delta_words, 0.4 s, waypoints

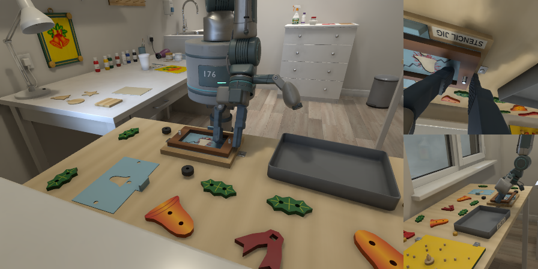R 75 305 527, -16 84 -51, 91 -7 -40, 35. Base. Camera 340, -2 47 89, 100 3 0

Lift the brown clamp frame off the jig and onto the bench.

R right 0 close 35 B500500500
